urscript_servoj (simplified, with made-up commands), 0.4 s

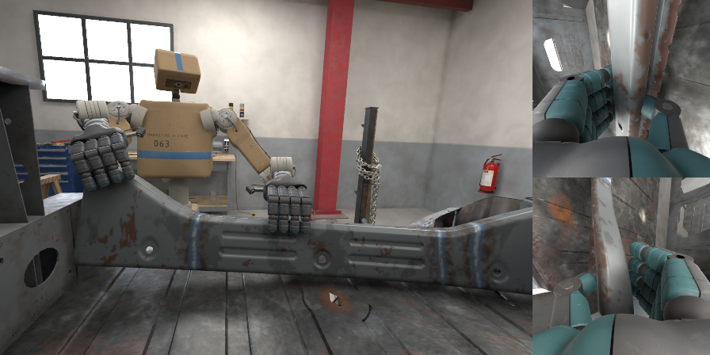R joints 40 -2 109 18 -98 12, 652 -34 1081, 63 41 -66, 71 2 70, 35, tips 0 -35 181, 43 25 183, 14 25 183, -14 25 183, -43 25 183. L joints 19 39 95 37 -49 6, 715 405 975, 87 -10 -48, -48 1 -88, 2, tips 0 17 176, 43 -11 182, 14 -11 182, -14 -11 182, -43 -11 182. Torso joints 522. Camera 1314 246 1217, -97 16 -18, 15 99 4
right: servoj([0.7000, -0.0297, 1.9007, 0.3076, -1.7049, 0.2082])
right: rq_move(198)
right: set_thumb([0.000, -0.035, 0.181])
right: set_index([0.043, 0.025, 0.183])
right: set_middle([0.014, 0.025, 0.183])
right: set_ring([-0.014, 0.025, 0.183])
right: set_little([-0.043, 0.025, 0.183])
left: servoj([0.3246, 0.6796, 1.6602, 0.6515, -0.8552, 0.0982])
left: rq_move(252)
left: set_thumb([0.000, 0.017, 0.176])
left: set_index([0.043, -0.011, 0.182])
left: set_middle([0.014, -0.011, 0.182])
left: set_ring([-0.014, -0.011, 0.182])
left: set_little([-0.043, -0.011, 0.182])
set_torso([0.522])

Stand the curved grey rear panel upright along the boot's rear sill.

right: servoj([0.6985, -0.0303, 1.9023, 0.3072, -1.7051, 0.2077])
right: rq_move(222)
right: set_thumb([0.000, -0.028, 0.180])
right: set_index([0.043, 0.017, 0.183])
right: set_middle([0.014, 0.017, 0.183])
right: set_ring([-0.014, 0.017, 0.183])
right: set_little([-0.043, 0.017, 0.183])
left: servoj([0.3254, 0.6747, 1.6794, 0.6077, -0.8769, 0.1392])
left: rq_move(255)
left: set_thumb([0.000, 0.001, 0.170])
left: set_index([0.043, -0.005, 0.179])
left: set_middle([0.014, -0.005, 0.179])
left: set_ring([-0.014, -0.005, 0.179])
left: set_little([-0.043, -0.005, 0.179])
